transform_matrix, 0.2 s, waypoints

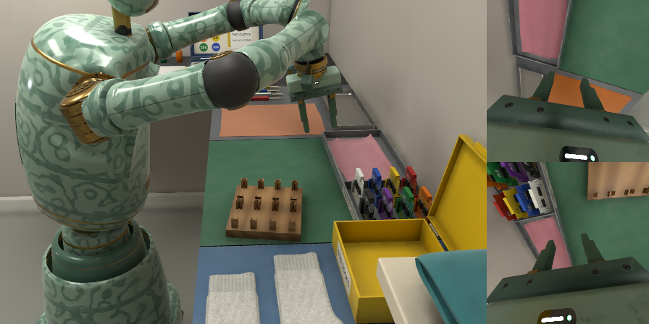R 587 -121 156, 19 2 -98, -98 -1 -19, 50. L 585 95 155, 19 1 -98, -98 -1 -19, 50. Base. Camera 412 -1151 595, 0 89 -46, 100 -1 -2
right matrix: 0.010 -0.982 0.186 0.587 -1.000 -0.007 0.016 -0.121 -0.014 -0.187 -0.982 0.156; gripper: 0.050
left matrix: 0.015 -0.981 0.192 0.585 -1.000 -0.014 0.008 0.095 -0.005 -0.192 -0.981 0.155; gripper: 0.050
base: 0.000 0.000 0.000

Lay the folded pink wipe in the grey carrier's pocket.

right matrix: 0.013 -0.985 0.171 0.586 -1.000 -0.011 0.012 -0.120 -0.010 -0.171 -0.985 0.155
left matrix: 0.015 -0.985 0.174 0.585 -1.000 -0.014 0.007 0.096 -0.004 -0.174 -0.985 0.155
